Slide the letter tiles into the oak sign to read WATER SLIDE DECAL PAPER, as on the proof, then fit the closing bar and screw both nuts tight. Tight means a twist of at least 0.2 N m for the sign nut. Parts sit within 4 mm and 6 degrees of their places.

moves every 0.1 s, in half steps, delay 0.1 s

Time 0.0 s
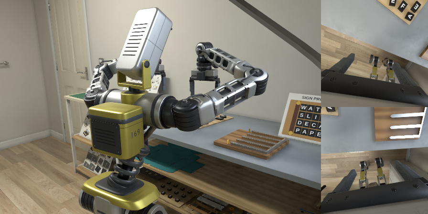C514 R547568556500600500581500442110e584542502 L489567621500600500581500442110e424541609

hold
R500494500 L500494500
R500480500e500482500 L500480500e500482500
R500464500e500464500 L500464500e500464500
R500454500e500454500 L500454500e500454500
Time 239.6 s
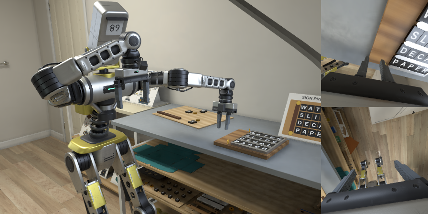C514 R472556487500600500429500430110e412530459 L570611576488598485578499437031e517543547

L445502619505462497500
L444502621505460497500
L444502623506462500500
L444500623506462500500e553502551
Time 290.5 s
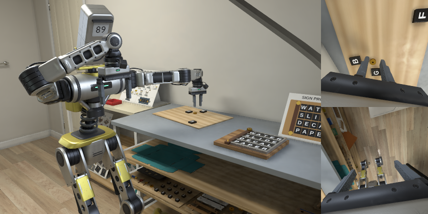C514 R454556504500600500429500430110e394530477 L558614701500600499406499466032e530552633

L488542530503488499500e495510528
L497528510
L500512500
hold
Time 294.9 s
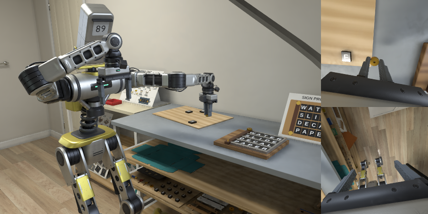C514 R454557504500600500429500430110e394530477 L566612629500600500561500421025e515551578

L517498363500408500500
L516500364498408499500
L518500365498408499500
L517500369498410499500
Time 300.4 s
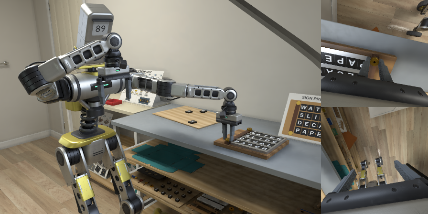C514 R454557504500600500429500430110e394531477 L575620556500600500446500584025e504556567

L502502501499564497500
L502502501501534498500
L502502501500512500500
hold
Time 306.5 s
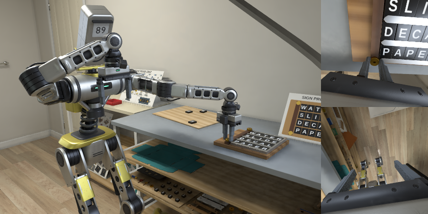C514 R454556504500600500429500430110e394531477 L575620556500600500538500407025e504558567

L502500501500616500500
L502500501500616500500e497494501
L502500501500618500500
L502500501500618500500
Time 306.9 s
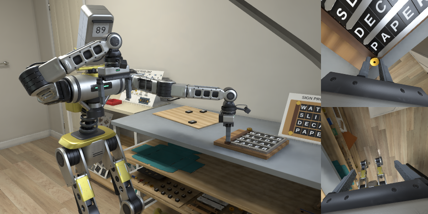C514 R454556504500600500429500430110e394530477 L575620556500600500454500411025e504558567

L502500501498618499500
L502500501498618499500e500494500
L502500501500618500500
L502500501501618498500
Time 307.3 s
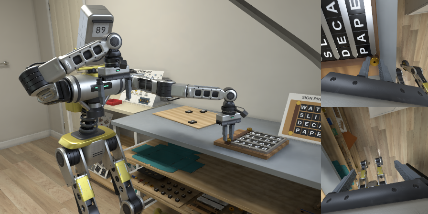C514 R454556504500600500429500430110e394531477 L575620556500600500405500468025e504557567

L502500501501616498500
L500500500500616500500e500496500
L500500500500618500500
L500500500500618500500
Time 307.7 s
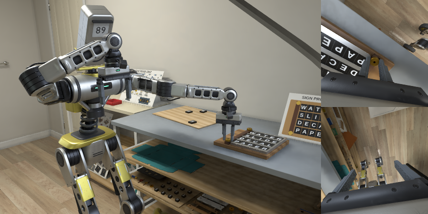C514 R454556504500600500429500430110e394531477 L575620556500600500421500561025e504557567

L500500500500614500500e500496500
L500500500500594500500
L500500500500568500500
L500500500500536500500
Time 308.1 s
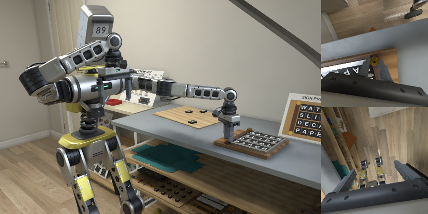C514 R454556504500600500429500430110e394531477 L575620556500600500473500596025e504557567

hold
L500500500500502500500
hold
hold
L500500500500476500514
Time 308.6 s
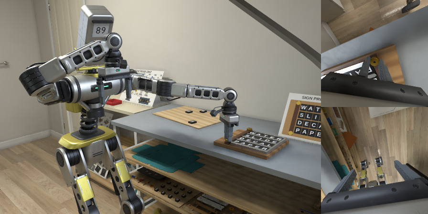C514 R454556504500600500429500430110e394531477 L575620556500600500483500599025e504557567

L500500500500448500507
L500500500500418500500
L500500500500398500500e500496500
L500502500500388500500
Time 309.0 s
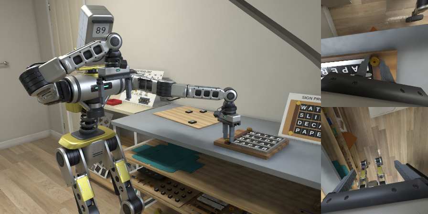C514 R454556504500600500429500430110e394531477 L575620557500600500442500581032e504557567

L500500500500384500500
L500500500500384500500
L500500500500384500500e500500500
L500500500500384500500
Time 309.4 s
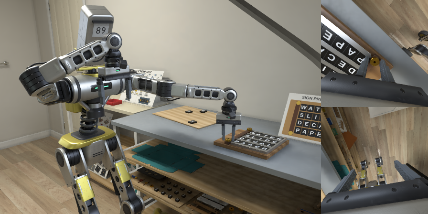C514 R454556504500600500429500430110e394531477 L575620556500600500400500510032e504558567

L500500500500384500500
L500502500500384500500e500496500
L500500500500384500500
L500498500500386500500
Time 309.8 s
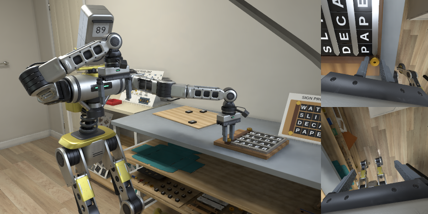C514 R454556504500600500429500430110e394531477 L575620556500600500421500439032e504557567

L500500500500386500500
L500500500500384500500
L500500500500384500500e502498501
L500500500498384499500
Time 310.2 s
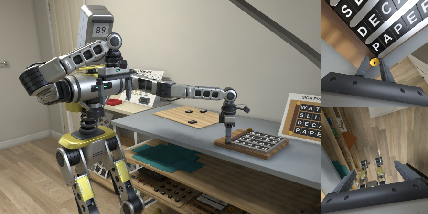C514 R454556504500600500429500430110e394531477 L575620557500600500505500400032e504558567

L500500500498384499500
L500500500500384500500
L500502500500384500500e500496500
L500500500500384500500
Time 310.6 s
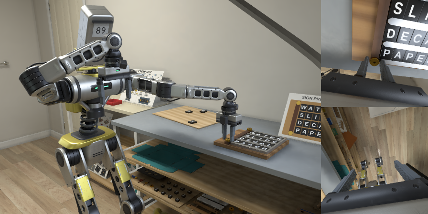C514 R454556504500600500429500430110e394531477 L575620556500600500579500439032e504558567

L500498500500386500500
L500500500500386500500
L500502500498384499500
L500500500498384499500e503496499
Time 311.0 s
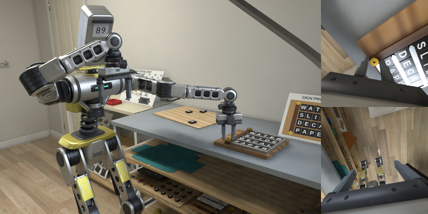C514 R454556504500600500429500430110e394531477 L575620557500600500598500520032e504559567

L500500500500388500500
L500498500500408500500
L500502500500434500500
L501500498500464500500
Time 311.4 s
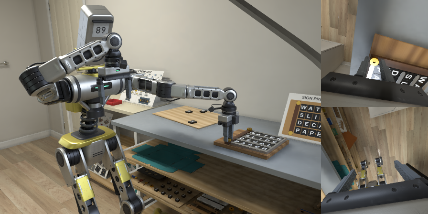C514 R454556504500600500429500430110e394531477 L575620557500600500559500581032e504558567

hold
hold
hold
L500500500500524500481
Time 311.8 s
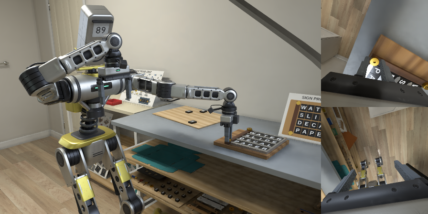C514 R454556504500600500429500430110e394531477 L575620556500600500551500586032e504559567

L500500500500552500500
L499500502500582500500e498494499
L499500502500602500500
L499500502500612500500
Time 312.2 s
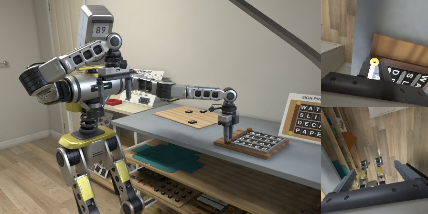C514 R454556504500600500429500430110e394530477 L575620556500600500577500563025e504558567

L499500502500616500500e500496500
L501500503500616500500
L501500503500616500500
L501500503501616498500
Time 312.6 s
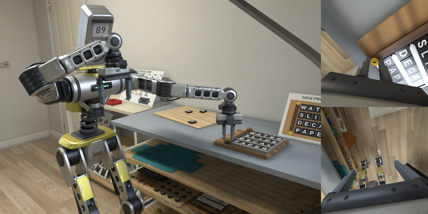C514 R454556504500600500429500430110e394530477 L575620556500600499599500484025e504558567

L501500503501616498500e501498498
L502500501501616498500
L502500501501614498500
L502500501500614500500e499498502
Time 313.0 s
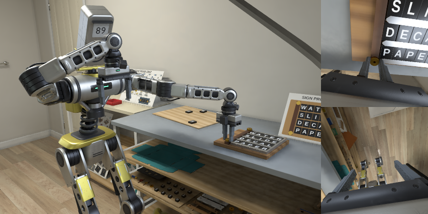C514 R454556504500600500429500430110e394531477 L575620556500600500552500415025e504558567

L502500501500616500500
L502500501501616498500
L502500501501616498500e501496498
L502500501500616500500
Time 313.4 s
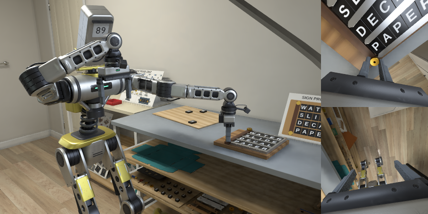C514 R454556504500600500429500430110e394531477 L575620556500600500460500408025e504558567

L502500501500616500500
L502500501500616500500
L502500501500616500500e497496501
L502500501500616500500
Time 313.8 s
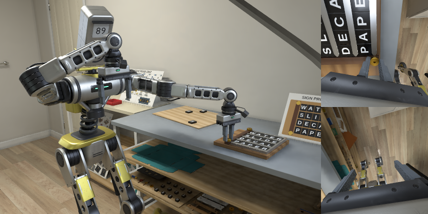C514 R454556504500600500429500430110e394531477 L575620557500600500404500471025e504558567

L500500500498616499500
L500500500498616499500
L500500500501616498500e499496497
L500500500501616498500
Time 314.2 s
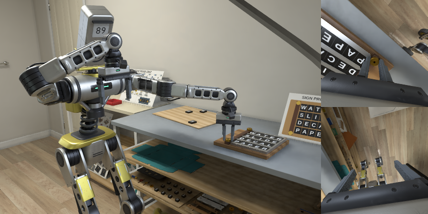C514 R454556504500600500429500430110e394531477 L575620557500600499410500544025e504558567

L500500500500612500500
L500500500500592500500
L500500500500566500500
L500500500500536500500
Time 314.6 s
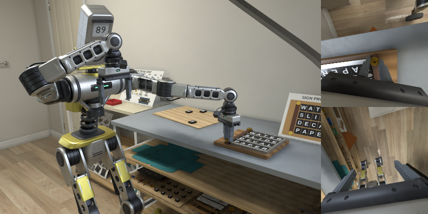C514 R454556504500600500429500430110e394530477 L575620556500600500468500595025e504558567

hold
hold
L500500500500476500515e498494499
L500500500500450500507
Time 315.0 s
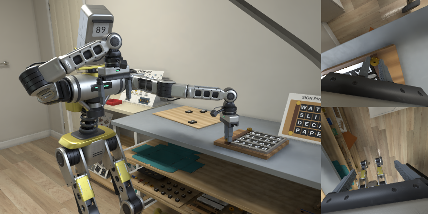C514 R454556504500600500429500430110e394530477 L575620556500600500483500599025e504558567

L500500500500420500500
L500498500500398500500
L500500500500390500500e500498500
L500500500500388500500
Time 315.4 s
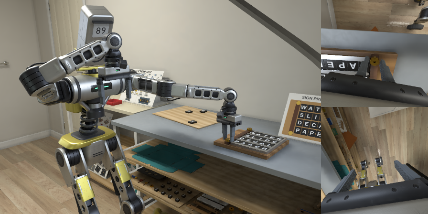C514 R454556504500600500429500430110e394531477 L575620557500600500427500568032e504558567

L500500500500388500500
L500502500500388500500
L500500500500386500500e498498499
L500500500500386500500
